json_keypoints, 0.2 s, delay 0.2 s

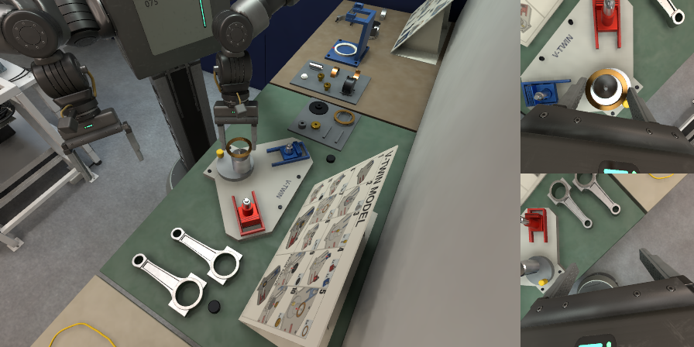R 453 -335 199, 40 -3 -91, -8 -100 0, 110. L 508 -34 130, 27 -19 -94, -56 -83 0, 72. Base. Camera 984 -255 705, -51 31 -81, 55 84 -3
{"right": {"points": [404.1, -331.2, 308.3, 458.2, -270.6, 198.6, 447.2, -400.2, 198.6]}, "left": {"points": [475.6, -11.3, 242.9, 482.6, -72.3, 130.0, 534.3, 4.2, 129.6]}, "base": [0.0, 0.0, 0.000]}

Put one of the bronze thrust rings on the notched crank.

{"right": {"points": [404.3, -331.2, 308.1, 458.4, -270.6, 198.5, 447.3, -400.1, 198.5]}, "left": {"points": [476.5, -12.9, 212.3, 486.6, -69.0, 98.9, 532.9, -0.6, 99.2]}}
